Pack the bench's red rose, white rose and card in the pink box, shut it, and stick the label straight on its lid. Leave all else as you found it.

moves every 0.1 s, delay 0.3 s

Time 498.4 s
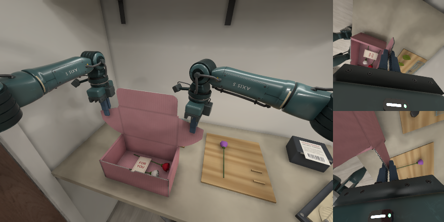C533 R522587350497600501544501590007e584540303 L437587377503600499514501599006e416535305

R499500497500509500500 L499500497500491500500
R498500495500517500500 L498500495500483500500
R496500492500523500500 L498500491500478500500
R494500490500525500500 L498500488500475500497e483494492
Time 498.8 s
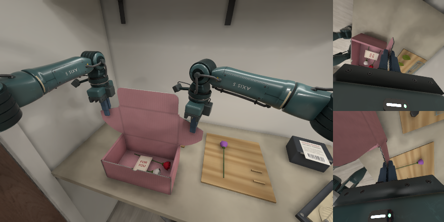C533 R522587350496600501545501589003e584540303 L438587377503600499513501599006e416535305

R493500489500527500500 L500500487500473500500
R491500489500528500500 L501500486499472500500
R491500490500528500497 L500500487499471500504
R493500493500523500506 L500500490500477500500
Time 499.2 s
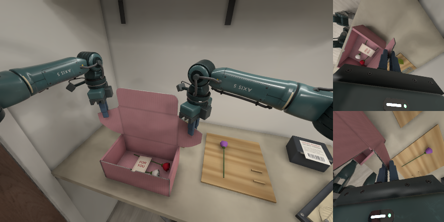C533 R521587347497600502573501569007e585539303 L437586372503600500479500598005e410534302

R497500497500512500490 L501500495500488500500
R500500500500503500503
hold
hold
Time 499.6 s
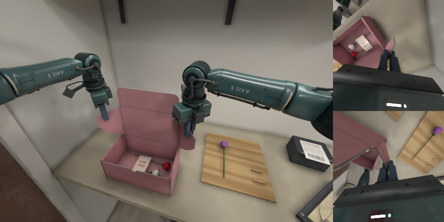C533 R517586343498600503592501540006e584539303 L438586368503600502447500585007e405532299

hold
R499500499500502500500 L501500499500497500500
R494500497500514500500 L504500493500485500500
R489500494500527500500 L507500487500472500500
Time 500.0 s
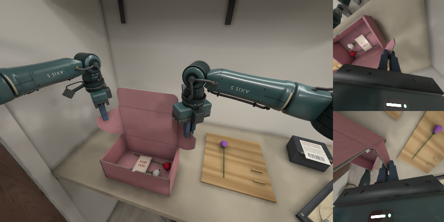C533 R517586343498600503592501540007e584539303 L438586368503600501446501584007e404532299

R486500494500532500500 L508501486500468500500
R486500496500530500500 L509501488500469500500
R487500499500528500500 L509501490499471500500
R487500499500527500500 L510501492500473500500
